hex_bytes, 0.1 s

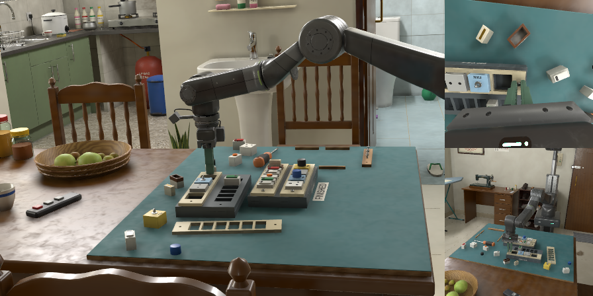R -68 511 1670, 0 100 0, 7 0 100, 7. Base. Camera 573, -2 26 96, 100 7 0

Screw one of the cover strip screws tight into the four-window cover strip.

7F77F97F77FD7FFA81FEE800800800
